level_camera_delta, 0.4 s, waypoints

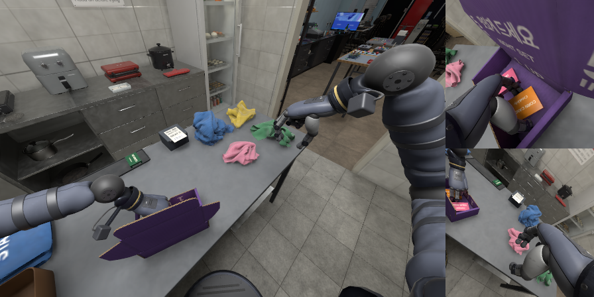R 188 272 313, 0 100 0, -75 0 66, 41, tips 15 19 124, 23 75 125, 6 75 125, -10 41 66, -21 39 59. L -220 555 190, -11 99 -7, -99 -12 -11, 62, tips 15 -8 124, 24 -85 126, 6 -85 125, -10 -40 66, -21 -39 59. Base. Camera 1418, 0 70 72, 100 0 0

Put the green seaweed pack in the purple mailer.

R500500500500500500501t501501500i500500500m500500500r500500500l500500500 L493431512500499499514t500507500i500493500m500493500r500500500l500500500 B500500500
